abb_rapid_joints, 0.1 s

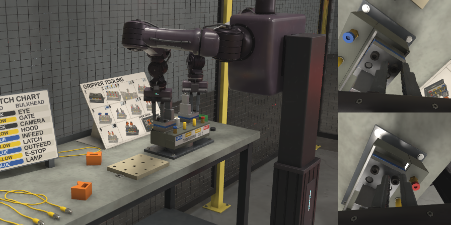R joints 102 36 -116 108 -66 7 37, 432 -123 141, -5 7 -100, -83 -56 0, 15. L joints 95 31 -108 102 -69 0 100, 467 91 139, 4 -7 -100, 87 49 0, 20. Torso joints 844. Base. Camera -726 1569 657, 59 -77 -25, -79 -61 1
T_ROB_R: MoveAbsJ [101.5,35.6,-115.6,108.2,-66.2,6.9,37.4], vmax, fine, tool0;
T_ROB_R: g_MoveTo 14.8;
T_ROB_L: MoveAbsJ [95.3,30.7,-108.1,101.9,-69.3,0.1,100.4], vmax, fine, tool0;
T_ROB_L: g_MoveTo 19.9;
Set_torso [844.4];
Set_base [0.0,0.0,0.0];

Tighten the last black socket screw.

T_ROB_R: MoveAbsJ [100.4,37.3,-114.0,109.8,-66.5,4.6,56.2], vmax, fine, tool0;
T_ROB_R: g_MoveTo 5.6;
T_ROB_L: MoveAbsJ [98.0,29.9,-111.4,101.2,-66.8,3.9,81.8], vmax, fine, tool0;
T_ROB_L: g_MoveTo 6.9;
Set_torso [843.3];
